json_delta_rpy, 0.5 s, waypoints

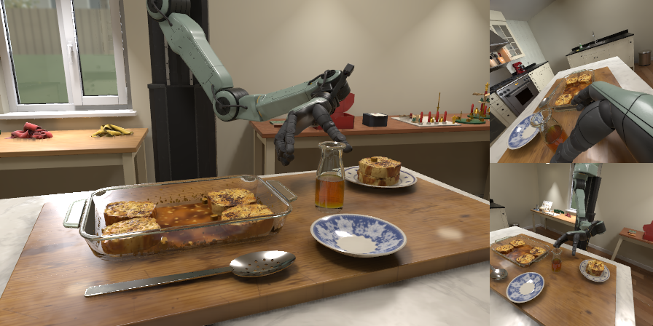R 632 412 140, 80 17 -58, 21 -98 0, 110, tips 20 -11 148, 27 121 150, 5 116 150, -16 121 145. Camera 1440 262 331, -96 -1 -27, -1 100 -1

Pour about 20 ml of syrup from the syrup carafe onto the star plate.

{"arm": {"position": {"x": 44.4, "y": 9.6, "z": -33.1}, "rotation": {"roll": 0.0, "pitch": 0.0, "yaw": 0.1}, "grip": 0.71, "thumb": {"thumb_x": -0.4, "thumb_y": 14.4, "thumb_z": 0.7}, "index": {"index_x": 0.0, "index_y": -16.8, "index_z": 0.1}, "middle": {"middle_x": 0.0, "middle_y": -12.6, "middle_z": -0.1}, "ring": {"ring_x": 0.1, "ring_y": -14.9, "ring_z": 0.1}}}
